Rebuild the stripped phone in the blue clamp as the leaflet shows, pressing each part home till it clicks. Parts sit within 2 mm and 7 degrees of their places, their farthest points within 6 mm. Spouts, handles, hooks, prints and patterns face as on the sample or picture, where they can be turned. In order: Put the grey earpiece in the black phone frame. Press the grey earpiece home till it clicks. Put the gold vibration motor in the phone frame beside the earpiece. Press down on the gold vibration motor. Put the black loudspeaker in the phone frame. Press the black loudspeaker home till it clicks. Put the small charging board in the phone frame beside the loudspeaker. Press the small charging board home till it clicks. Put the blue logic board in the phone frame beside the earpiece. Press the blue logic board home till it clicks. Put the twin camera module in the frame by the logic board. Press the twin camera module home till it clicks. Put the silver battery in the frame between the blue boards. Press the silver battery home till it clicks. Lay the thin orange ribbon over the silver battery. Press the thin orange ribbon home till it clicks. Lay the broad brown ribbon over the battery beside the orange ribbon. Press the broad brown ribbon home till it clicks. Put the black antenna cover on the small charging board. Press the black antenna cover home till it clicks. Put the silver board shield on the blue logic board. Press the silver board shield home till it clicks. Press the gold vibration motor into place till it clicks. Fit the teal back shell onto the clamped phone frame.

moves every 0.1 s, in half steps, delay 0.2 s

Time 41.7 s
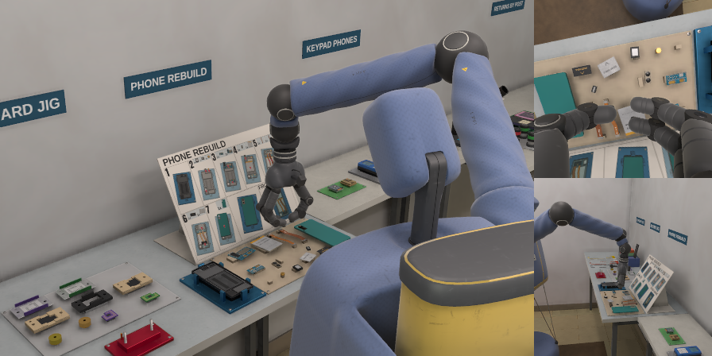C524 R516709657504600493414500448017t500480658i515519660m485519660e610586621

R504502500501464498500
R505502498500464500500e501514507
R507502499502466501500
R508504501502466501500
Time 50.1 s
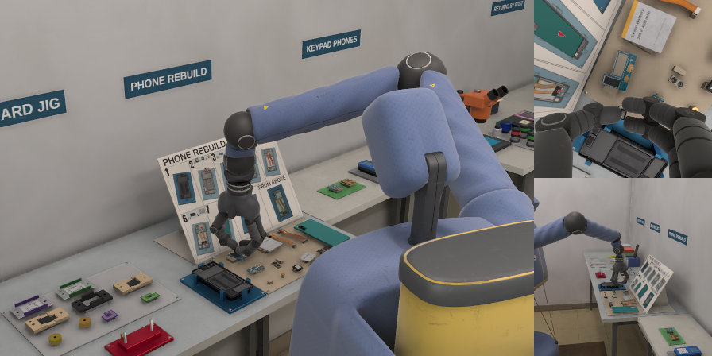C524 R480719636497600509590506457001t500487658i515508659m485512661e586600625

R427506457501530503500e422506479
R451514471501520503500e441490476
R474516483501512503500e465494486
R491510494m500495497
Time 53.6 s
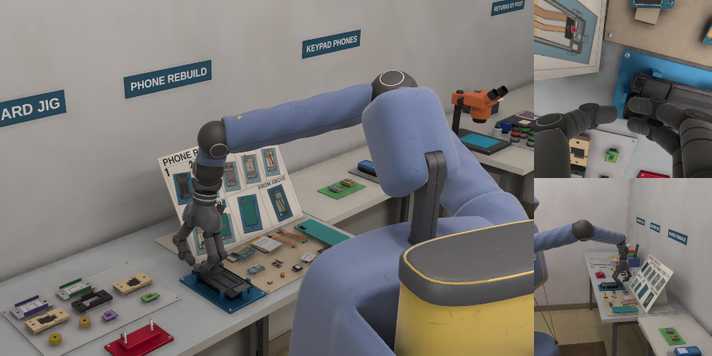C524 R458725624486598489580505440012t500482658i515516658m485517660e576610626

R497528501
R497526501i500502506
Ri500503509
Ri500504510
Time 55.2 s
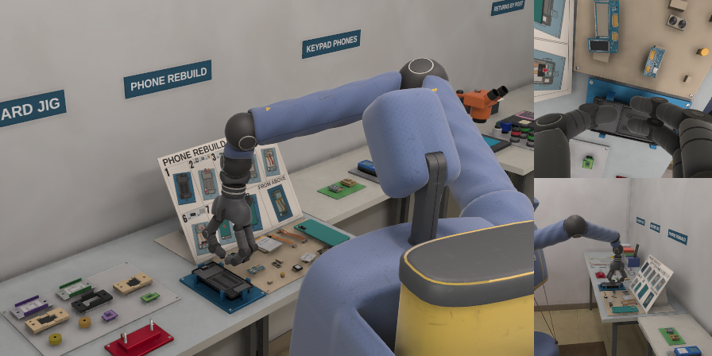C524 R480719625491599494580504441013t500481658i515518662m485517660e591603627

R603498501506500490500
R598500503506500491500
R582516501503500493500
R565532500503500493500e531508504
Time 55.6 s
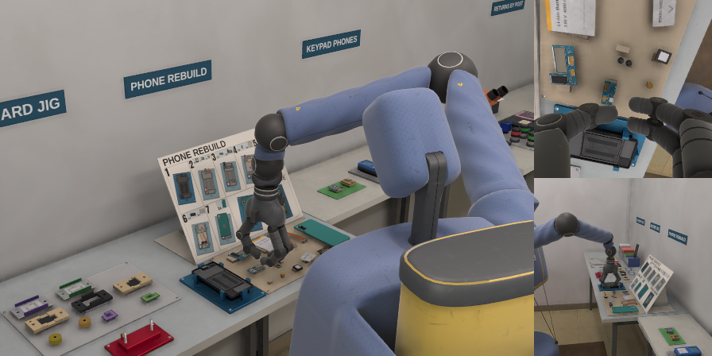C524 R503719626496600499580502441013t500481658i515517660m485517660e608599628

R532534500
R510526497
R501516498
R501502498501500498500
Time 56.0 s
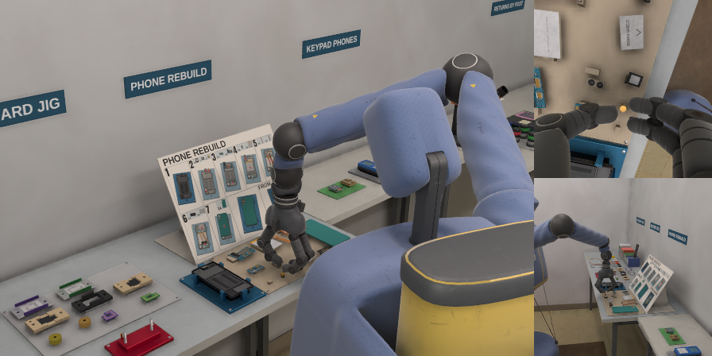C524 R515727627499600500580501441013t500481658i515517660m485517660e616601629

hold
R499496497
hold
R498502499
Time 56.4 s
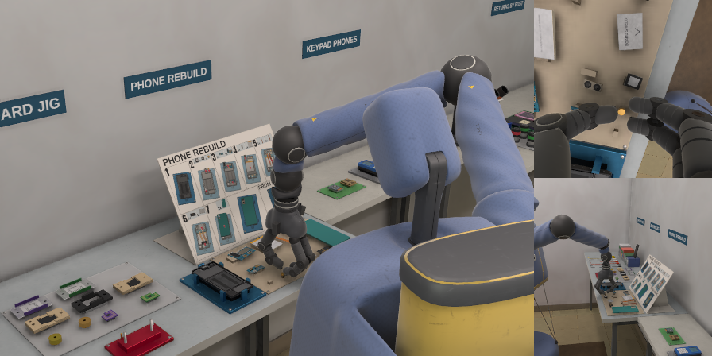C524 R515727627500600500580500441013t500481658i515517660m485517660e616601629

R500506500
R500508500
R500508500
hold
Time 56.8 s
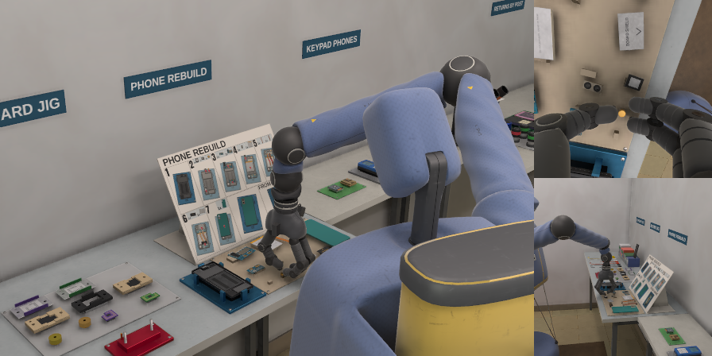C524 R515728627500600500580500441013t500481658i515517660m485517660e616602629

R499500497
Rt500504500i500496500m500496500
Ri500495500m500495500
Rt500504500
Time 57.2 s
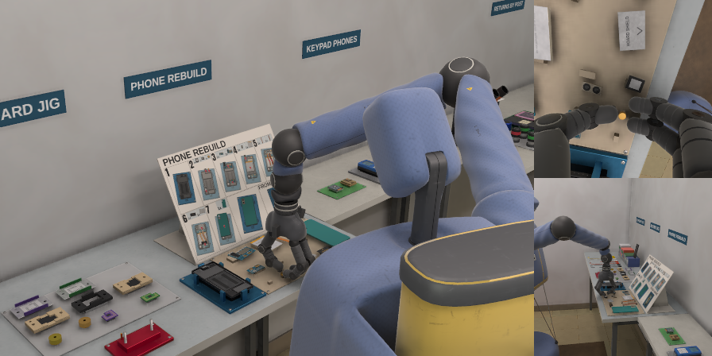C524 R515729627500600500580500441013t500481658i515517660m485517660e616603629

Rt500504500i500495500m500495500
Ri500495500m500495500
Rt500499500i500495500m500501500
Rt500501499i500499499m500499499
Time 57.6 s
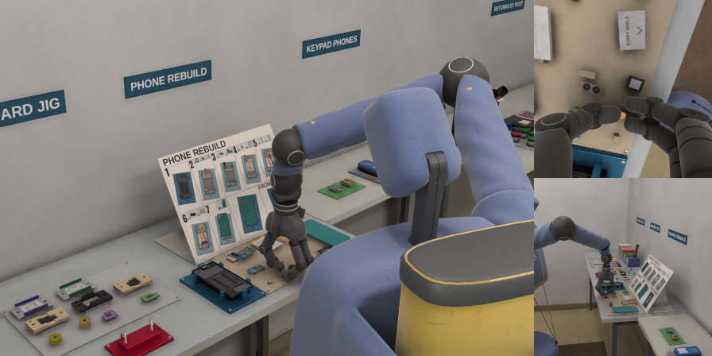C524 R515729627500600500580500441003t500486659i515511660m485512660e616603629

Rt500502499i500499499m500499499
hold
hold
hold
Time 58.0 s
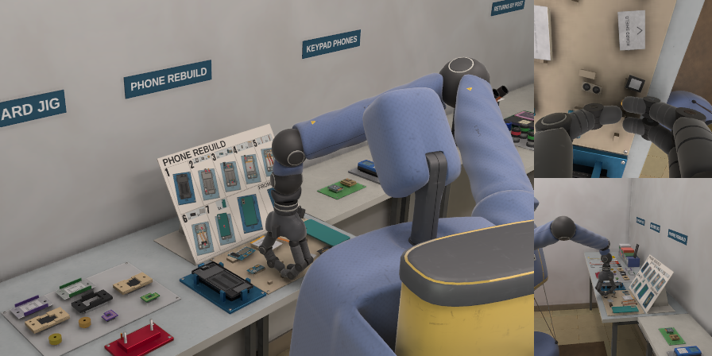C524 R515729627500600500580500441000t500488658i515508659m485510659e616603629

R499496497m500499500
R499492497t500498500i500502500m500501500
R499486497t500495501i500506501m500506501
R501482498t500493501i500509501m500508501
R501480498t500494501i500508501m500507501
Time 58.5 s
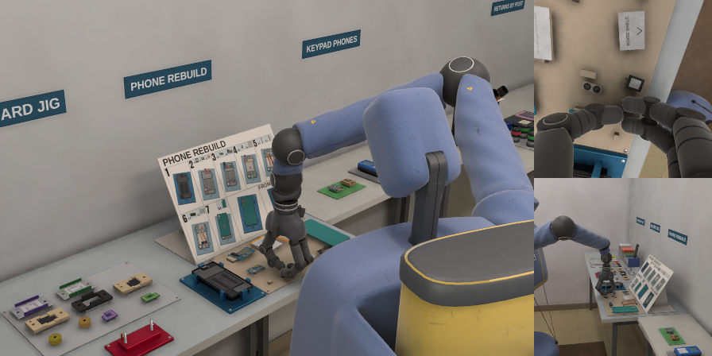C524 R515728627500600500580500441000t500487658i515510659m485510659e616602629

R499480497
Rm500502500
hold
hold
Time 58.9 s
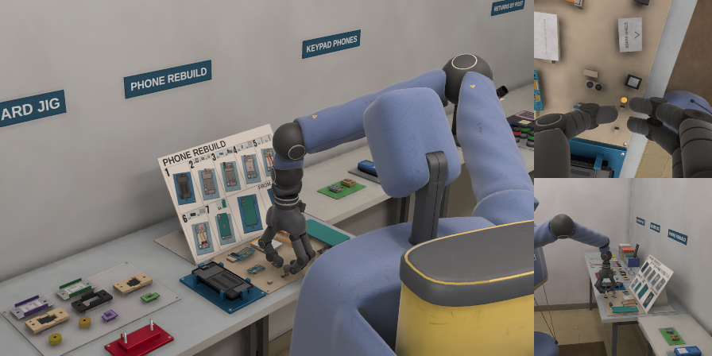C524 R515725627500600500580500441013t500481659i515517660m485517660e617600628

hold
R499496497500508500500
R499496497498516499500
R498498499498520499500
R500498500500524500500
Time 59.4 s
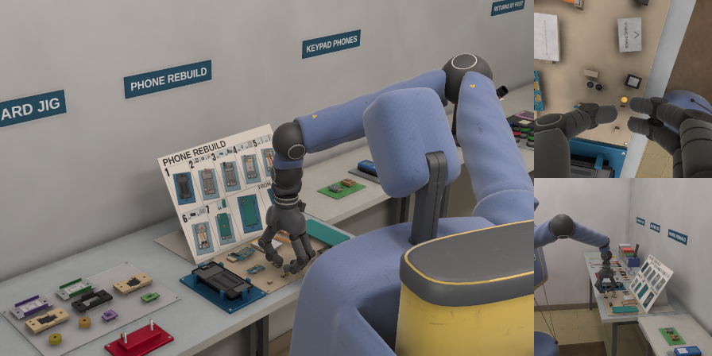C524 R515725627500600500579500439014t500481659i515517660m485517660e617600629

R500496500500530500500e501508503
R498496499500534500500
R496498498501534498500
R498498499499536497500
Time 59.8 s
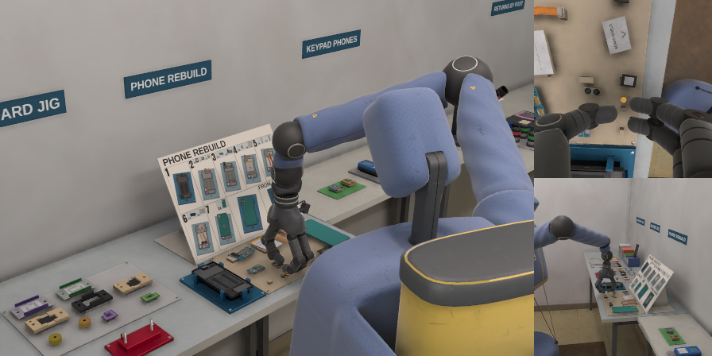C524 R515725628500600499566499425014t500481659i515517660m485517660e617602629

R497498501498536499500
R499498502500536500500e505510504
R500498500500536500500
R498498499500536500500
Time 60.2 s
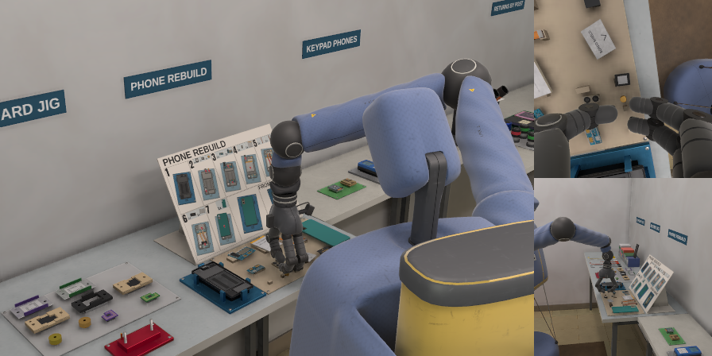C524 R515725628501600498543498410014t500481659i515517660m485517660e617604630

R498498499498536499500e503510503
R498498499498536499500e499492497
R498500499500536500500e497480492
R498500499500536500500
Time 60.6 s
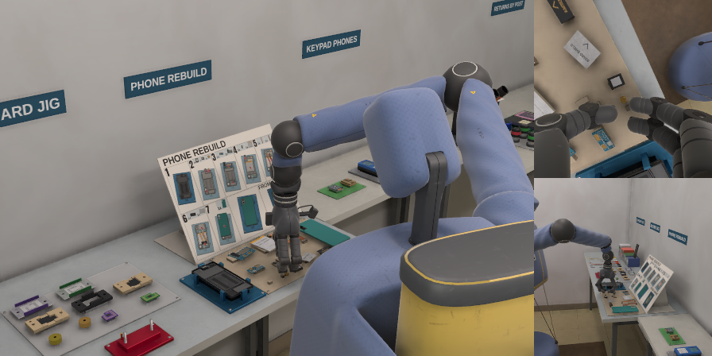C524 R515725628501600497517497401014t500481659i515517660m485517660e617605631

R498502499498536499500
R500502500498534499500
R500506500500530500500e502514505
R498508499500524500500
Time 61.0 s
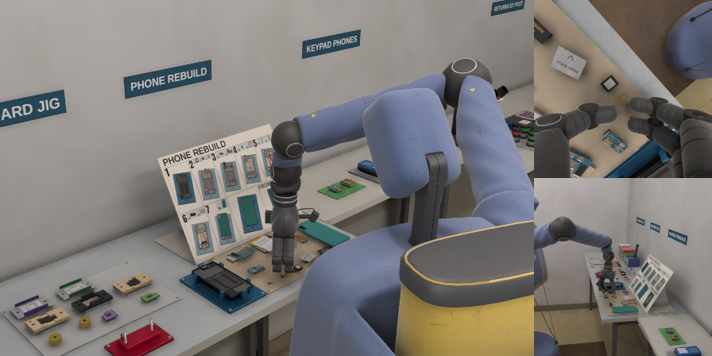C524 R514726629500600496486496401014t500481659i515517660m485517660e617605630

R499504497500514500500
hold
hold
R499498497
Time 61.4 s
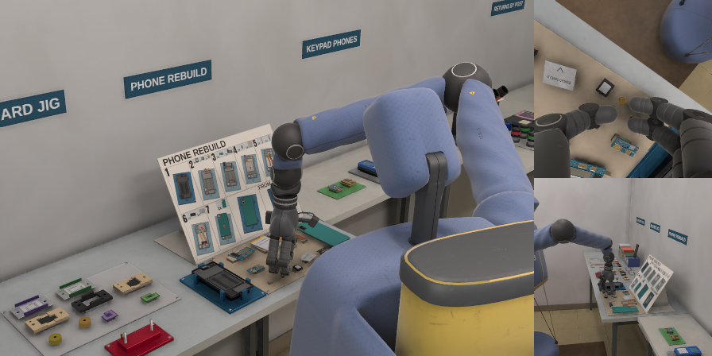C524 R514727629500600496471496404014t500481659i515517660m485517660e618606631

hold
R499506497
R501512498502498501500
R501516498
R499514497
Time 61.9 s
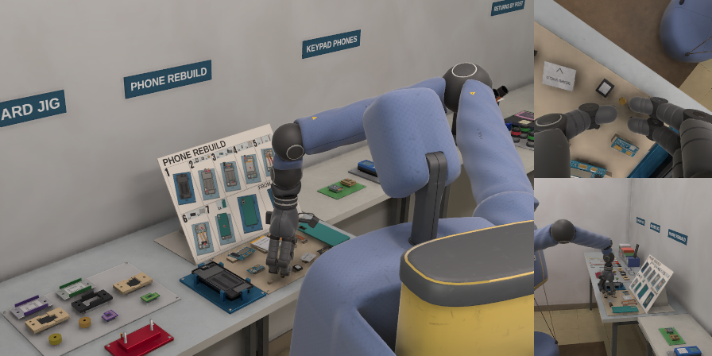C524 R514729629500600496471496404014t500481659i515517660m485517660e618607631

R499508497
hold
hold
hold
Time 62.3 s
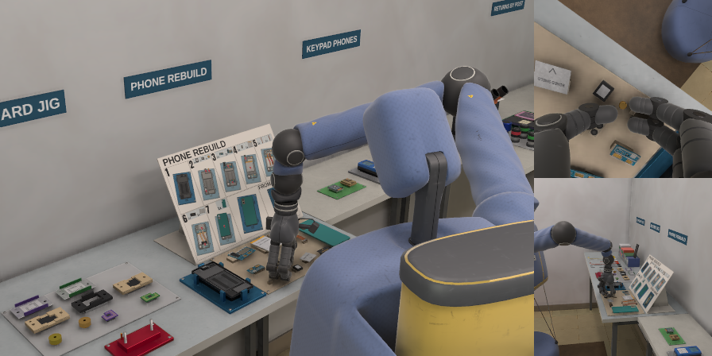C524 R514731629499600497472497404014t500481659i515517660m485517660e617609632

Rt500505500i500495500m500496500
R501498498t500506500m500495500
Ri500495500m500495500
Rt500504500i500494500m500495500
Rt500504500i500495500m500495500
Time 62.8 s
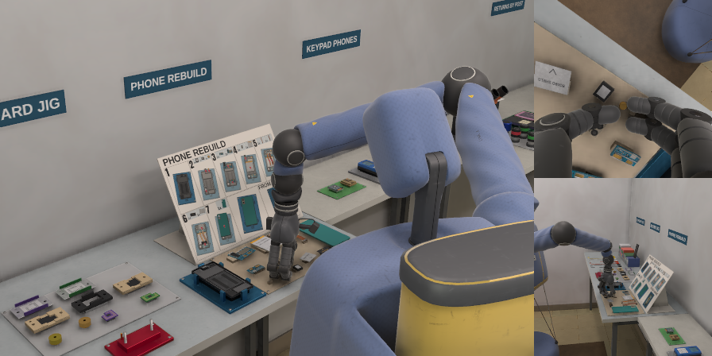C524 R515731629499600497472497404006t500486659i515514660m485514660e618609632

Rt500499500i500499500m500495500
R499498497t500500498i500497498m500500499
Rt500501498m500500499
Rt500503498i500496498m500500499
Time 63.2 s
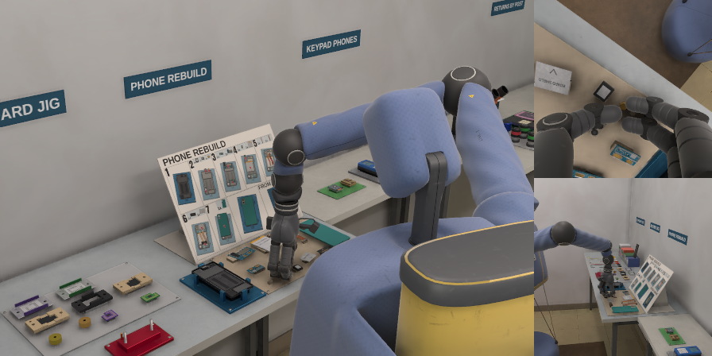C524 R515731629499600497472497404002t500486660i515512662m485509660e618608632

hold
hold
R499486497t500503499
R497470497
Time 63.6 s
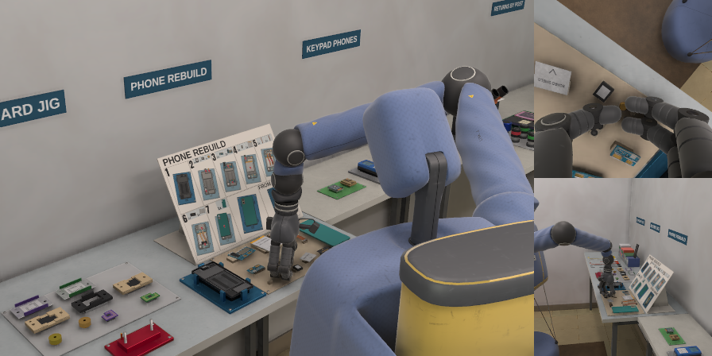C524 R515731629499600497472497404002t500486659i515512661m485509659e618609632

R488450497500506500500e497474490
R474438500500512500500e486468488
R448450500500520500500e460482492
R426476500500528500500e437502500
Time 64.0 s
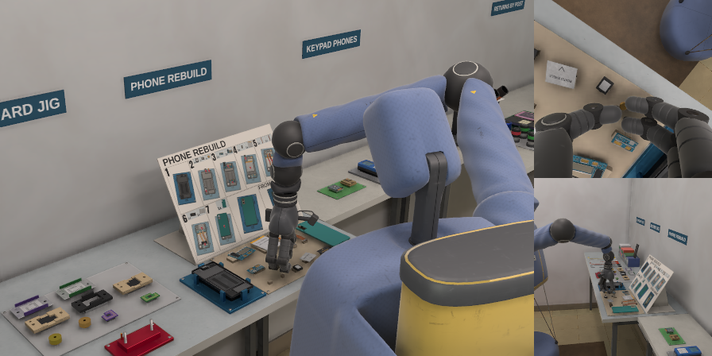C524 R512722629499600497468497405002t500486659i515512661m485509659e617603630

R418492501498534499500e423504499
R417498503500534500500e418486488
R417496503502534501500e419488487
R418496501502534501500e426506491
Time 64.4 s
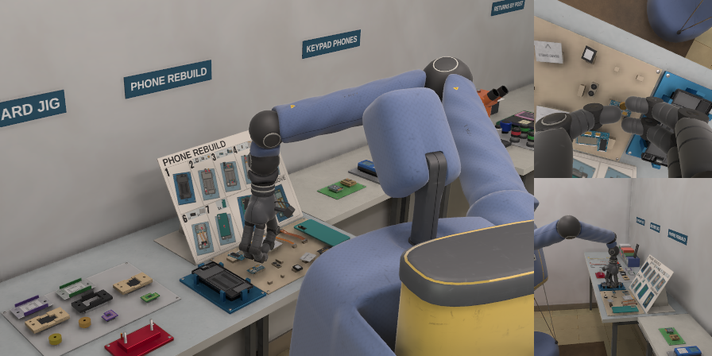C524 R495719630499600496447496416002t500486659i515512661m485509659e601601628

R418498501502534501500e427518494
R418500501500534500500e429524495
R422502501501532503500e431526494
R431510500501528503500e438526494
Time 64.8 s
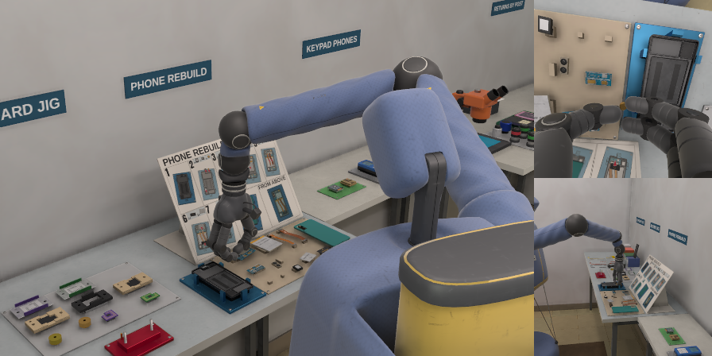C524 R479719631498600497429497430002t500486659i515512661m485509659e588602626

R452516500502520501500
R477518499502510501500
R494512498
hold
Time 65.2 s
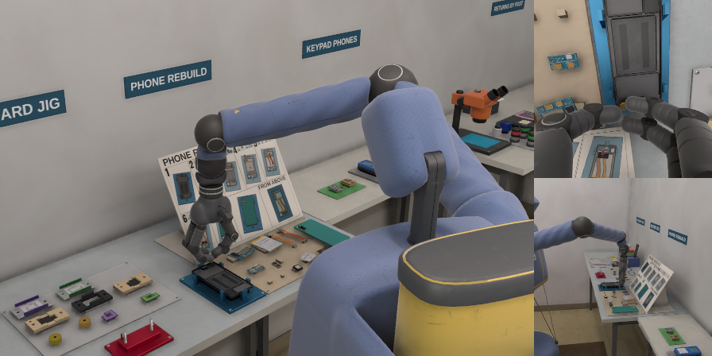C524 R467722631498600498417497444002t500486659i515512661m485509659e574606625

hold
hold
R498502499
R498504499
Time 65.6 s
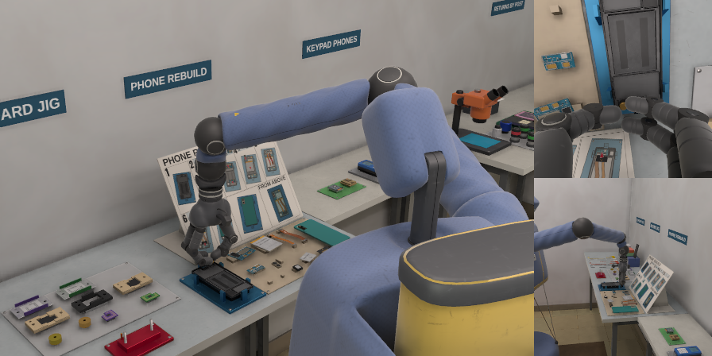C524 R466723631497600498417497444002t500486659i515512661m485509659e574607625

R498506499
R499504497t500502499i500497498
R499502497t500501500i500499500
Rt500499500i500501500m500501500
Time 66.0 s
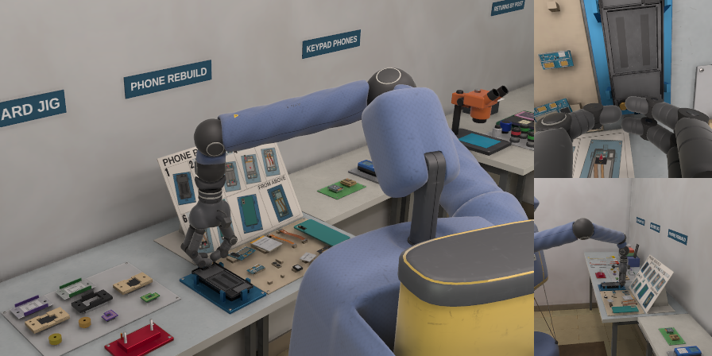C524 R466725632497600498417497444002t500486659i515512661m485509659e574608625

Rt500498500i500502500m500503500
Rt500496500i500504500m500504500
Rt500495500i500506500m500505500
Rt500494500i500507500m500506501
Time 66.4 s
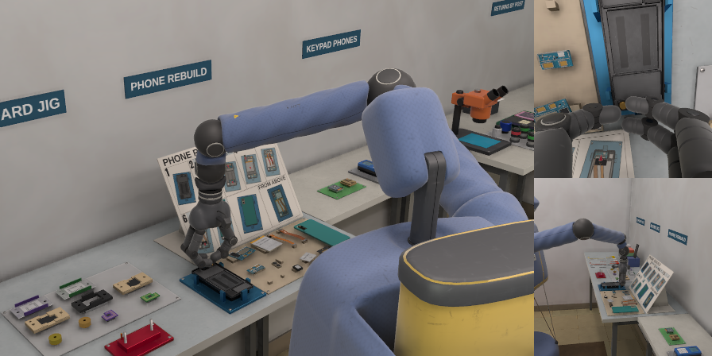C524 R466725632497600498417497444003t500485659i515513661m485510659e574608625

hold
hold
Ri500500499m500502500
Ri500498499
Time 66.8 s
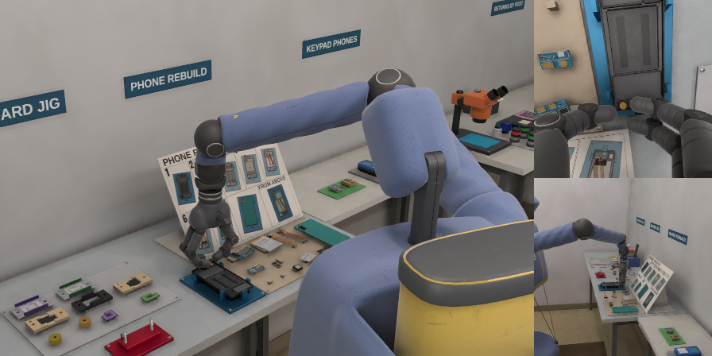C524 R466725631497600498417497444016t500479659i515519660m485517660e574608625

Rt500501500
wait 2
R499494497t500501500
R501490498
R507490509505500493500
R510494517507500488500e464474477
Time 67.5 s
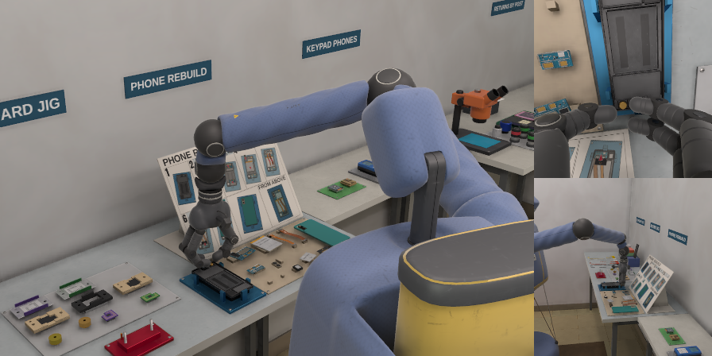C524 R466724632497600498417497444015t500480659i515518660m485517660e574608625

R507504514506500490500e465472475
R505512509505500493500e474484483
R503518503e483502495
R502520501
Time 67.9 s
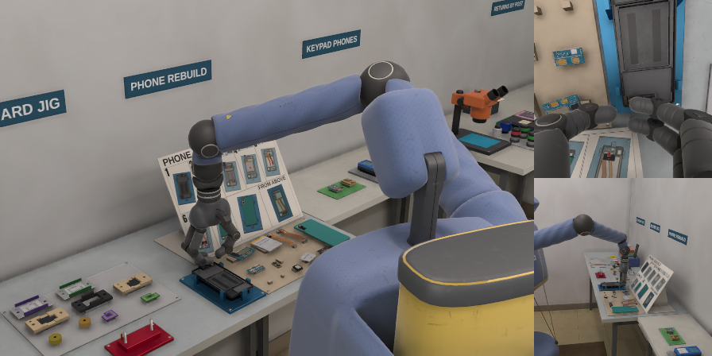C524 R468725635504600502417504444014t500481659i515518660m485517660e569603622

R502524501i500502503
R502528501i500504506
Ri500506507
R503524499i500509510
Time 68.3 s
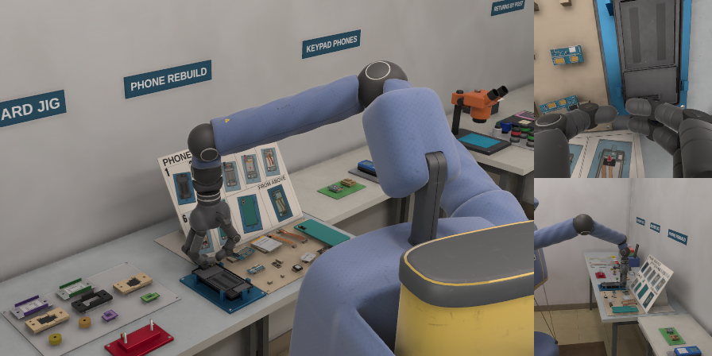C524 R468727635504600502417504444012t500481659i515512653m485517660e567603621

Ri500510512
Ri500512513
R503520499i500513514
R503512499i500515514
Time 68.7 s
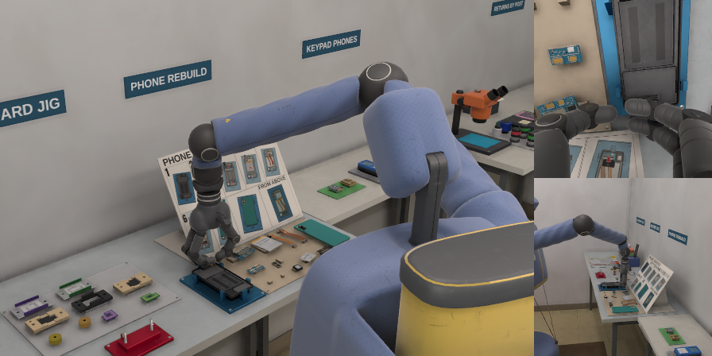C524 R468727635503600501417503444011t500481659i515511653m485517660e568604621

R504498500
R512476498i500517514
R528458496503502499500t500496500i500520511m500504500
R558464495502504501500t500495500i500518505m500506500e559474509
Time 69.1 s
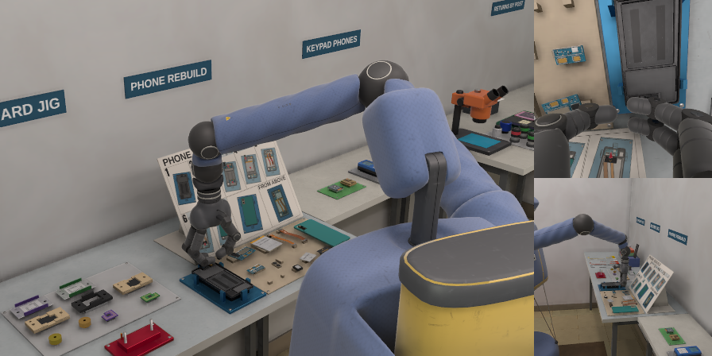C524 R469725636504600501417504444013t500481659i515516660m485517660e568603621

R586480496501506503500i500502496m500505500e586482518
R600494498499506502500i500493493e599494523
R600498498497506501500i500490493e599498521
R600498498497506501500i500493495
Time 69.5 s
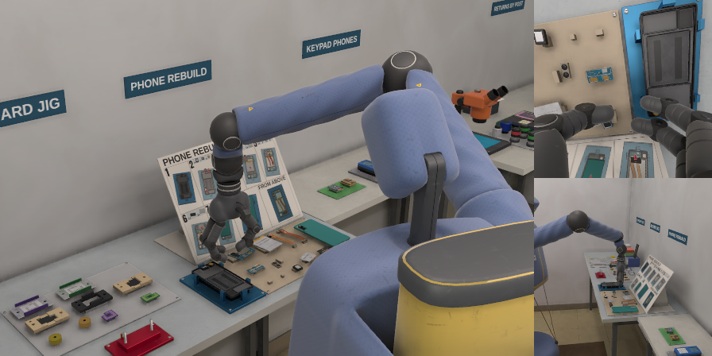C524 R483720635503600502415503447028t500476659i515532666m485522660e581598623

R598498497497506501500
R600498498497506501500
R596500498497506501500e595504504
R581516498
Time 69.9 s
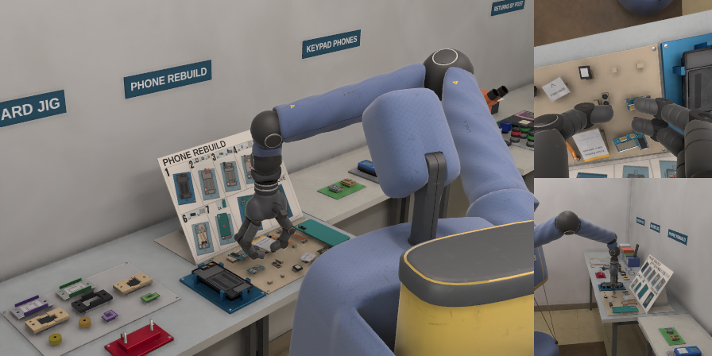C524 R508719635500600500413501451025t500476659i515523660m485523660e611598627

R559530498500504500500
R533534498
R512526498
R501514498
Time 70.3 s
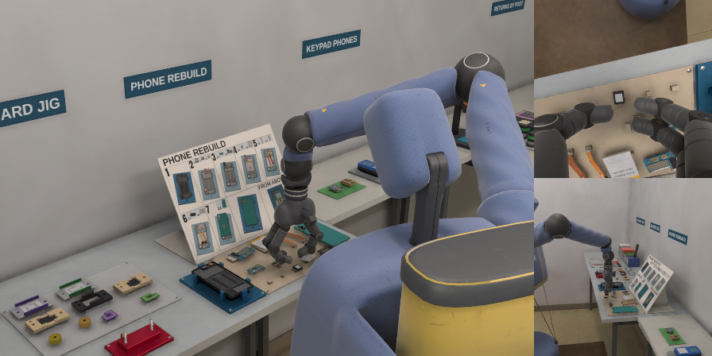C524 R522725635500600500411500454025t500476659i515523660m485523660e624601628

hold
hold
hold
R499502497
R499506497
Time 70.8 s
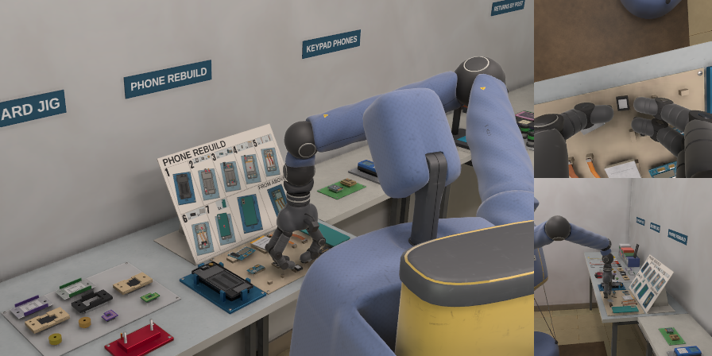C524 R523727635500600500411500454025t500476659i515523660m485523660e624602629

R499508497
R499506497
hold
hold
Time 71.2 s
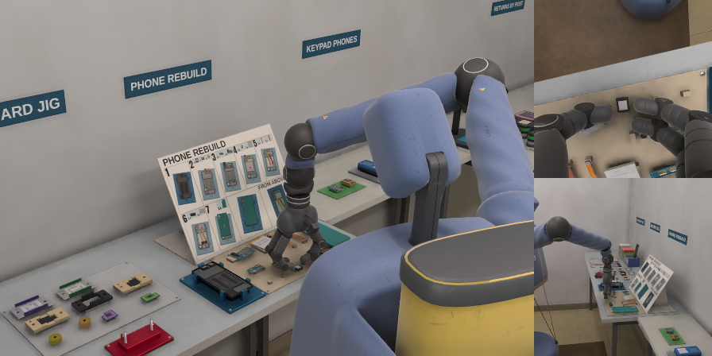C524 R523729635500600500411500454025t500476659i515523660m485523660e624603629

Rt500503500i500496500m500496500
Rt500504500i500495500m500495500
hold
Rt500504500i500495500m500495500
Ri500495500m500495500
